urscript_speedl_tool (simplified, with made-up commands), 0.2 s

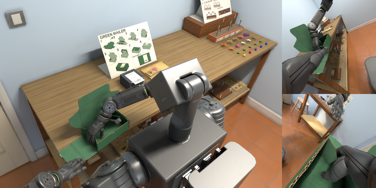R -177 955 691, 0 100 -1, -73 -1 -69, 30, tips 13 18 105, 18 60 106, 3 61 106, -10 60 102, -23 56 90. L -229 900 439, 16 98 6, -28 11 -95, 25, tips 47 -87 62, 22 -121 81, 4 -129 85, -15 -121 82, -33 -102 74. Base. Camera 1770, 4 67 74, 100 -5 0

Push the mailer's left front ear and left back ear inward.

right: speedl(in_tool([-0.002, 0.000, 0.001, 0.00, 0.00, 0.00]), a=5)
right: rq_move(113)
right: set_thumb([-0.001, -0.009, 0.000])
right: set_index([0.000, 0.000, 0.000])
right: set_middle([0.003, 0.003, 0.005])
right: set_ring([0.000, 0.000, 0.000])
right: set_little([0.000, 0.000, 0.000])
left: speedl(in_tool([-0.002, 0.000, 0.001, 0.00, 0.00, 0.00]), a=5)
left: rq_move(176)
left: set_thumb([0.000, 0.000, 0.000])
left: set_index([0.000, 0.000, 0.000])
left: set_middle([0.000, 0.000, 0.000])
left: set_ring([0.000, 0.000, 0.000])
left: set_little([0.000, 0.000, 0.000])
set_base([0.000, 0.000, 0.00])
